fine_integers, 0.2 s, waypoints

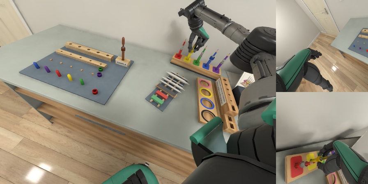R 496 -679 915, -14 3 -99, -20 -98 0, 14, tips 15 32 124, 24 62 125, 6 61 125, -10 41 57, -22 41 51. L 485 287 1290, 0 0 -100, -95 -30 0, 96, tips 15 12 123, 21 -106 124, 4 -106 125, -13 -107 122, -28 -104 102. Base. Head -32 39. Camera 166 -46 1208, 50 -42 -76, -52 -84 12
49585,-67858,91482,-31029,3190,2184,1442,1451,3167,12351,2418,6157,12530,596,6061,12466,-1028,4128,5665,-2170,4138,5120,48480,28683,128961,-25307,18580,3,9600,1506,1199,12309,2110,-10566,12423,402,-10620,12530,-1254,-10690,12154,-2814,-10437,10222,0,0,0,-5658,6825

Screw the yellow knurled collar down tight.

49601,-67824,91602,-30778,4579,2168,57,1756,4746,11856,2229,5106,12229,539,5423,12205,-1015,4258,5592,-2126,4128,5122,48459,28741,128948,-25317,18584,-2,9600,1504,1199,12309,2110,-10566,12423,402,-10620,12530,-1255,-10690,12154,-2815,-10437,10222,-2,-3,-2,-5659,6811
